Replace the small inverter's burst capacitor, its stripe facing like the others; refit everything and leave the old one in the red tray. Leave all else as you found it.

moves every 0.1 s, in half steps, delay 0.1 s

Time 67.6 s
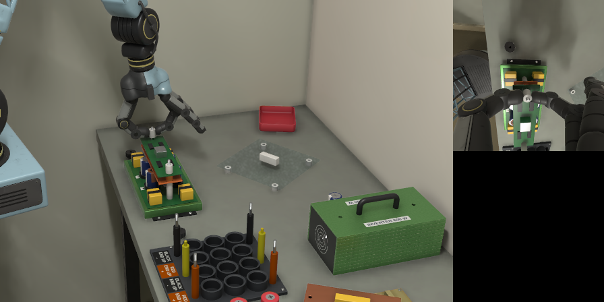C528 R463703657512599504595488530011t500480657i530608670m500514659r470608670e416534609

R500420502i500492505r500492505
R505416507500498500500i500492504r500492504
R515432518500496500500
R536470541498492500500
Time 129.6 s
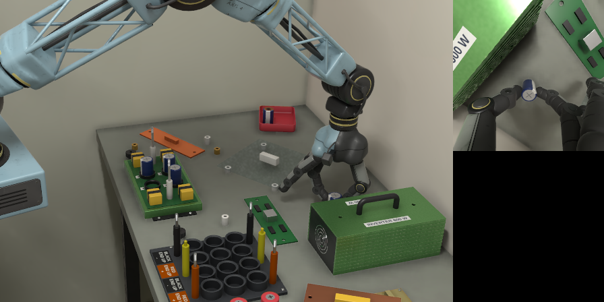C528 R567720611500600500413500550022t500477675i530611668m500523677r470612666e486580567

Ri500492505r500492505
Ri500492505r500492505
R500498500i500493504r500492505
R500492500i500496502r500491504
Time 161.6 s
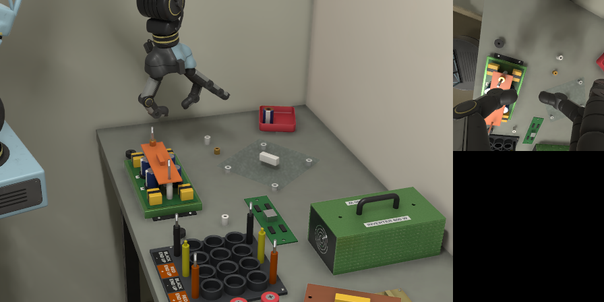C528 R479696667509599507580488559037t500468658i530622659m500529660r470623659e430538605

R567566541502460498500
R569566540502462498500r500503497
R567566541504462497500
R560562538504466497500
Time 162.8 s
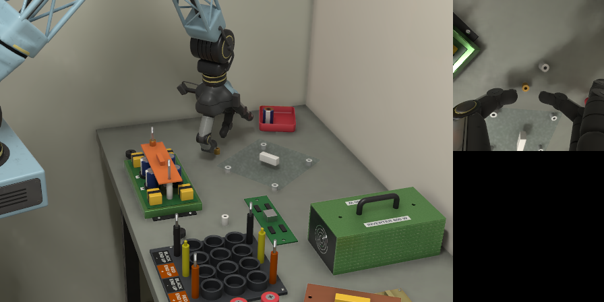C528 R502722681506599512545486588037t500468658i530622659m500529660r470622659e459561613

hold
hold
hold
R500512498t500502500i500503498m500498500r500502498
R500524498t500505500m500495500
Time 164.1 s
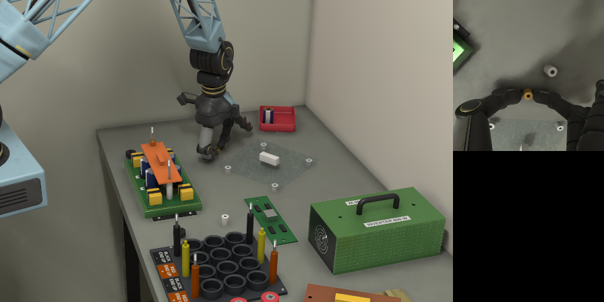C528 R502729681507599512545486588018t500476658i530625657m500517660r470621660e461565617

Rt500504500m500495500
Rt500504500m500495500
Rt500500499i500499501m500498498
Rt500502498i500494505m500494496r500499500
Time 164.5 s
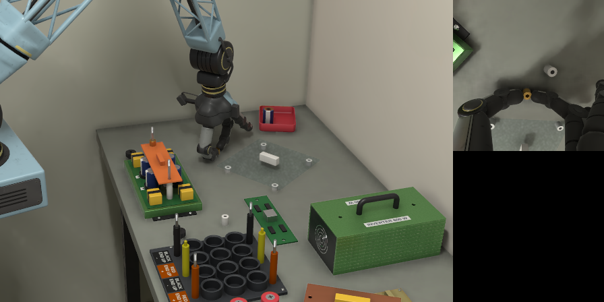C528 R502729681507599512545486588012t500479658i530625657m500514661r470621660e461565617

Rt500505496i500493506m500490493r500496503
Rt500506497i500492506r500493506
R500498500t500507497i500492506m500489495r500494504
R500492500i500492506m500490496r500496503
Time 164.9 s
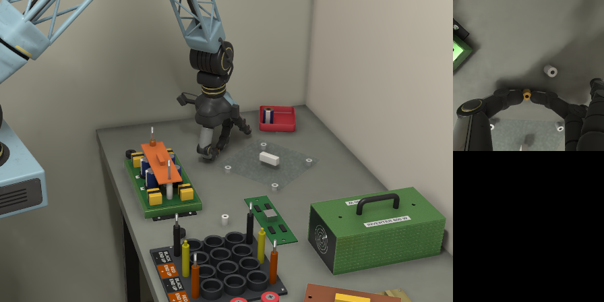C528 R502729681507599512545486588010t500479657i530616664m500513658r470613667e461565617

R500480500i500492505r500496503
R497466496500502500500i500492505r500494504
R491446477500508500500i500492505r500497502
R481432456500516500500i500492505
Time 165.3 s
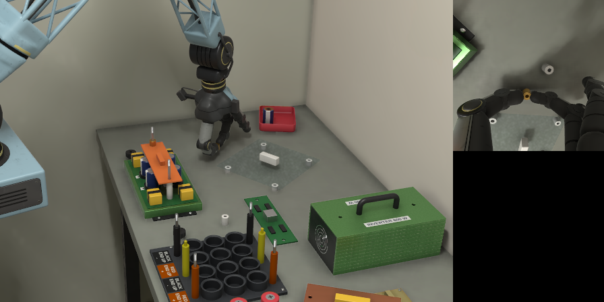C528 R501723680507599512547486587010t500480657i530606670m500513659r470607671e458561614

R471432429500524500500i500492505r500499500
R465442412500530500500i500492504
R461452403500534502500
R459454401500534502500r500495503
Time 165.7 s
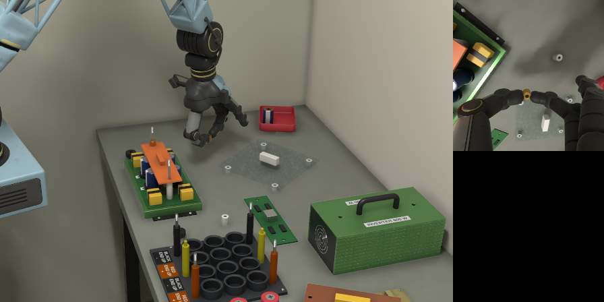C528 R495711664509599511563485576010t500480657i530597675m500513659r470605671e446547604

R459456399498534502500i500498501r500494503
R459456401498534500500
R457458401498536500500
R457458401498536500500i500499500r500497501
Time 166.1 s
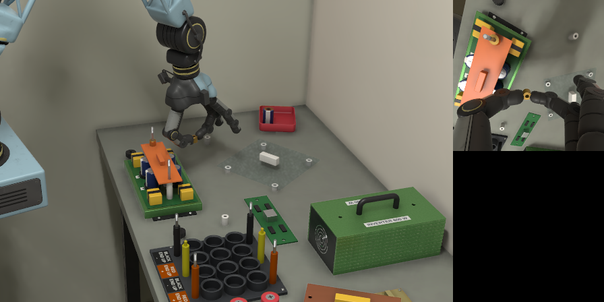C528 R488703647512599509577485562010t500480657i530595676m500513659r470600674e435539597

R459458401498536502500r500496502
R462458405498534502500
R465464412498530502500
R469472426498526500500
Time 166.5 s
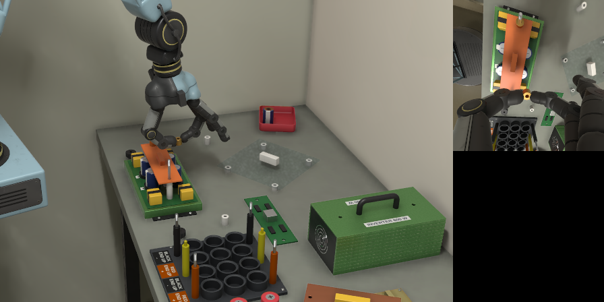C528 R478694625513599506591486539010t500480657i530594676m500513659r470596676e416529585

R478488447498518500500
R487502468498512500500
R496508484
hold
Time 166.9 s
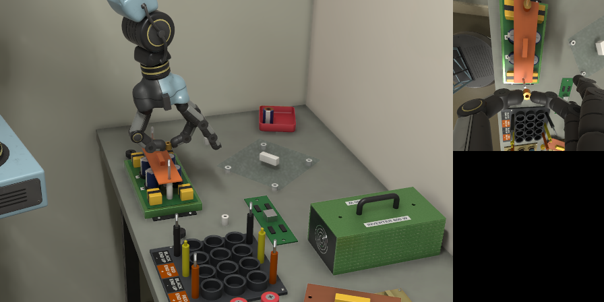C528 R475693617514599504594486530010t500480657i530594676m500513659r470596676e411527582

hold
hold
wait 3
R500502500
R500506500500500502500
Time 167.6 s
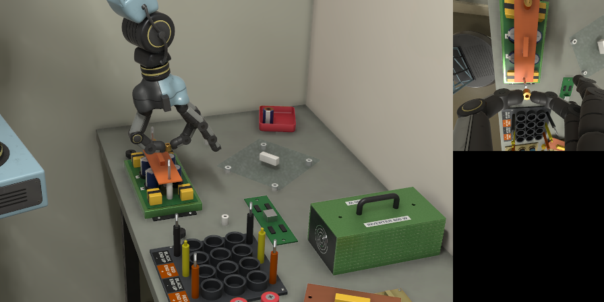C528 R475693617514599504594486530010t500480657i530594676m500513659r470596676e411527582

R502510500
R502512500501500504500
R502512500
R502512500499500504500
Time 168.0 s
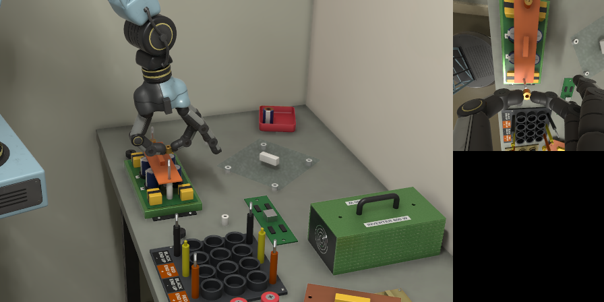C528 R475695617512599504594487530010t500480657i530594676m500513659r470596676e413528583

R502510500
R502510500498500502500
R500510500
R500512500
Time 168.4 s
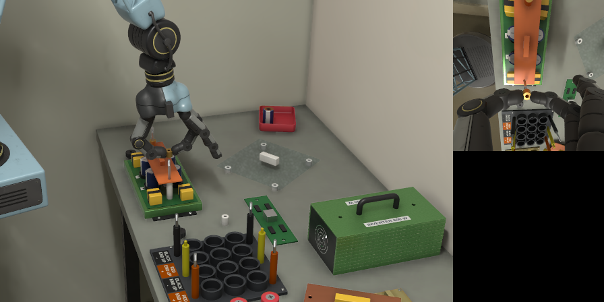C528 R476697617510599503595490530010t500480657i530594676m500513659r470596676e417529584

R500512500
R500512500
R500512500
R500512500
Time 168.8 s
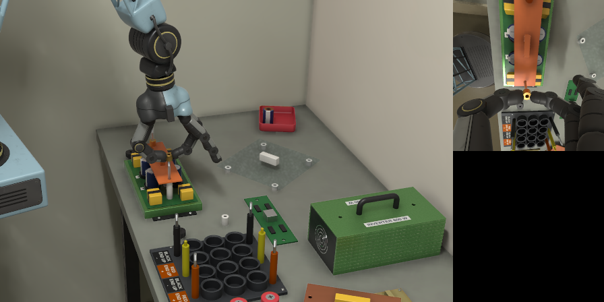C528 R476700617510599503595490530010t500480657i530594676m500513659r470596676e420530585

R500512498
R500512498
R500512500
R500512502
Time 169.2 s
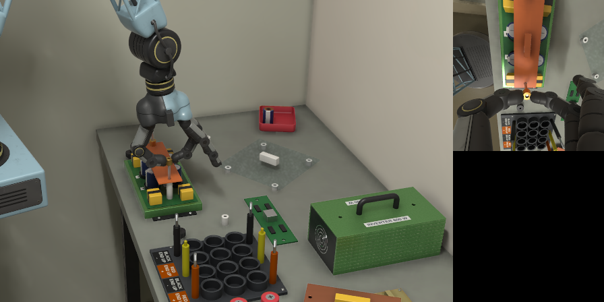C528 R476702617510599503595490530010t500480657i530594676m500513659r470596676e422531587

R500512500
R500512500
R500512500
R500512500
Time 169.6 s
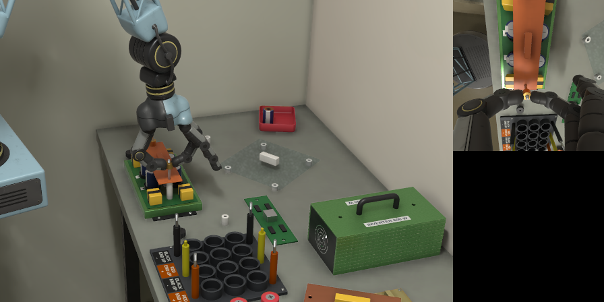C528 R476705617510599503595490530010t500480657i530594676m500513659r470596676e424532588

R500512500
R500512500
R500512500
R500512500
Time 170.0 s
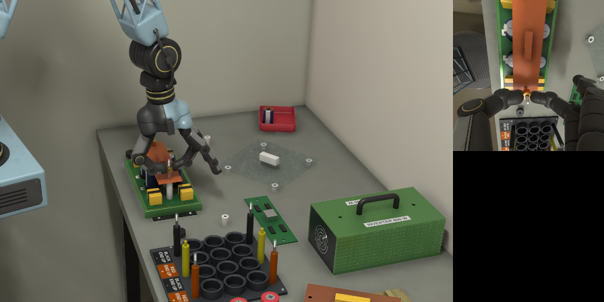C528 R476707617510599503595490530010t500480657i530594676m500513659r470596676e427533590

R500512500
R500512500
R500512500
R500510498
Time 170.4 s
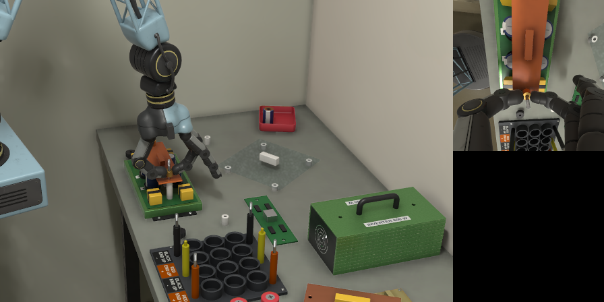C528 R476710617510599503595490530010t500480657i530594676m500513659r470596676e429534591

hold
hold
hold
Rt500504498m500494497r500499500
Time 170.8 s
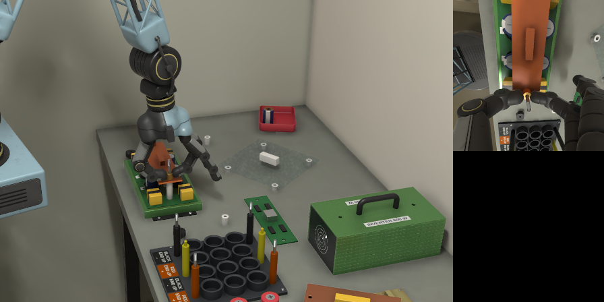C528 R476711617510599503595490530010t500480657i530594676m500513659r470596676e430535592

Rt500501500m500499500r500499500
Rt500499500m500501500r500501500
Rr500501500
Rt500499499m500500499
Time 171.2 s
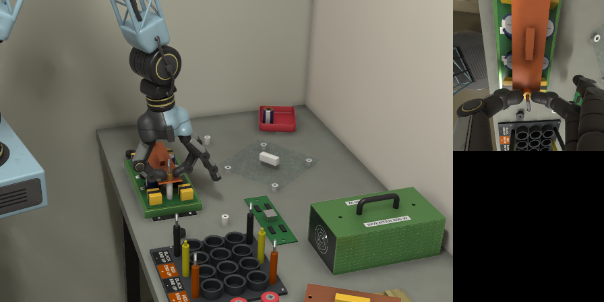C528 R476711617510599503595490530013t500478657i530594676m500515660r470596676e430535592

R500498500t500499499m500500499
Rt500495500m500504500
R500494500t500491502i500514493m500511500r500513493
R500482500t500489501i500520489m500514500r500517490
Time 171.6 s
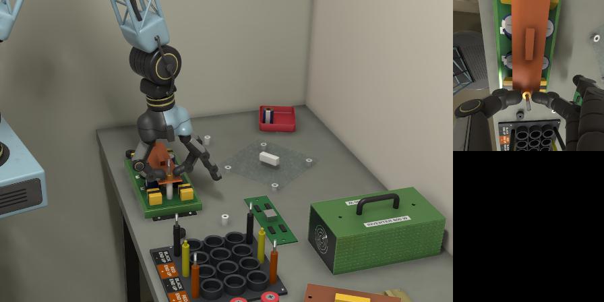C528 R476711617510599503595490530017t500476657i530595676m500516660r470596676e430535592

R500464500t500489500i500520488m500514500r500516490
R498434500t500492500i500516489r500514490e442470452
R500410500t500496500i500512491r500513490e419464443
R502398500t500500501r500510492
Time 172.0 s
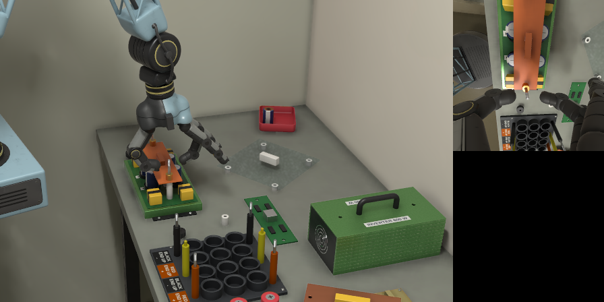C528 R476699617510599503595489530044t500464657i530620661m500532660r470618662e419529584

R508404499i500504496r500506495
R532434495500500502500
R559470487
R586514481r500501499
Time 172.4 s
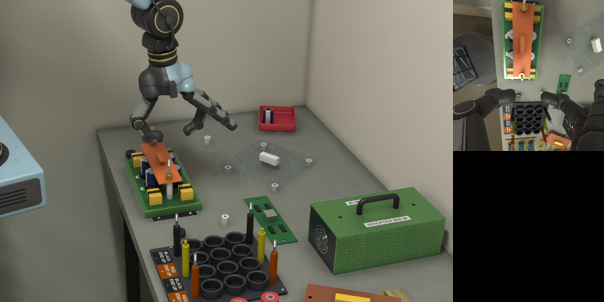C528 R481684615510599503595490530044t500465658i530624657m500532660r470624658e409526578

R600542477
R602558477i500501500
R602564477
R598566478500500500500
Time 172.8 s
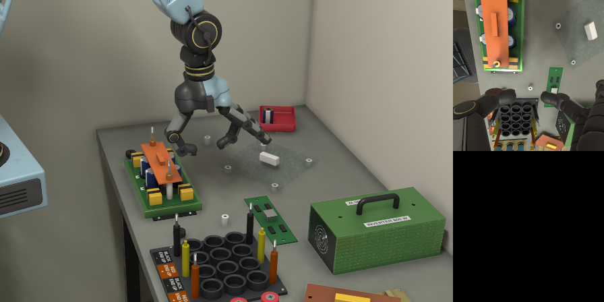C528 R498693611509600503595491530044t500465658i530625656m500532660r470625657e424531580

R597568476
R597568476
R596566478
R586560481498500498500
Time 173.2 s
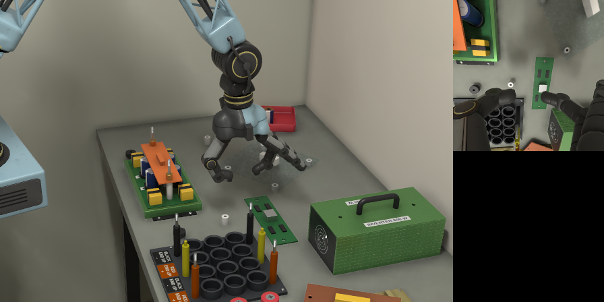C528 R518706607508600503595492530044t500465658i530625657m500532660r470625657e446541580

R571554486
R547546491
R527536492
R512520496
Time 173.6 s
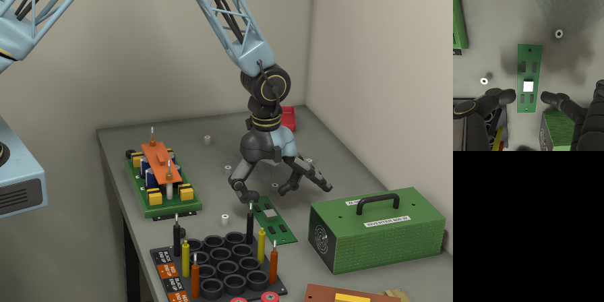C528 R531718604507600502595492530043t500466658i530625657m500532660r470625657e462553581

hold
hold
hold
hold
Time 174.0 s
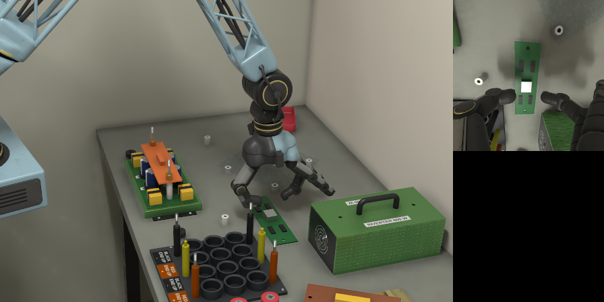C528 R531718603508600502595491530043t500466658i530625657m500532660r470625657e462554581

R500514498t500503499m500499500
R500528498t500506499m500495500
R500538498t500506500
R500536500t500505500m500495500
R498528500m500495500
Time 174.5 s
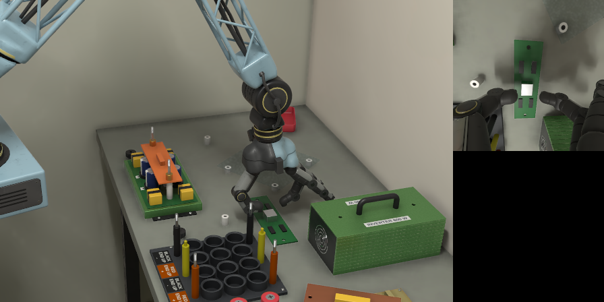C528 R531724603508600502595492530035t500470658i530625657m500528660r470625657e466557582

R500520500t500503500m500495500
Rm500495500
R500502500t500503500m500495500
Rt500503500m500495500
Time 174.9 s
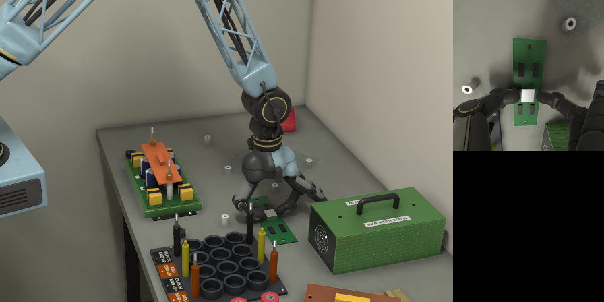C528 R531727603508600502595491530026t500473658i530625657m500523660r470625657e468559583

Rt500504500m500495500
Rt500504499m500495500
Rt500502498i500499501m500496498r500499501
Rt500507495i500496503m500487492r500494505
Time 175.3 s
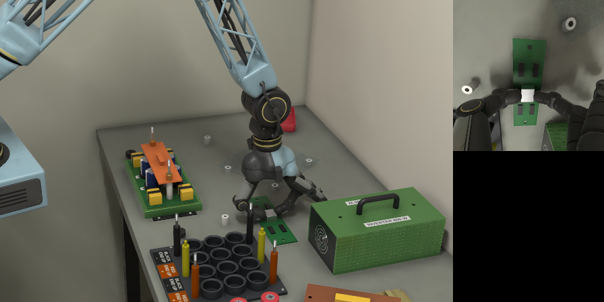C528 R531727603508600502595491530020t500476658i530625657m500519660r470625657e468559583

Rt500513492i500493506m500478486r500493506
Rt500515492i500493506m500476485r500492506
Rt500516492i500492506m500476486r500492506
R500496500i500492506m500476487r500492506
